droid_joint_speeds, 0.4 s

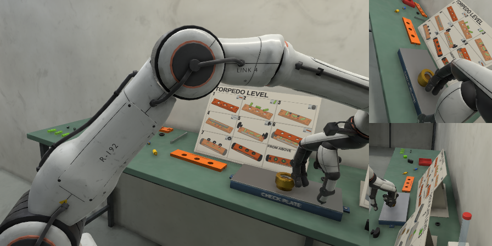R joints 27 33 71 9 95 -127, 665 -155 870, 0 0 -100, 44 90 0, 58, tips 22 25 176, 33 103 178, 8 106 178, -14 57 94, -30 56 84. Torso joints 324. Base. Camera 13 -413 1205, 60 75 -28, 79 -61 5

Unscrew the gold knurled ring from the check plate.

[-0.16, 0.02, -0.04, 0.05, -0.11, 0.19, 0.55, 0.000, 0.000, 0.000, -0.001, 0.004, 0.001, 0.000, 0.000, 0.000, 0.000, 0.000, 0.000, 0.000, 0.000, 0.000, 0.000, 0.000, 0.000, 0.000]
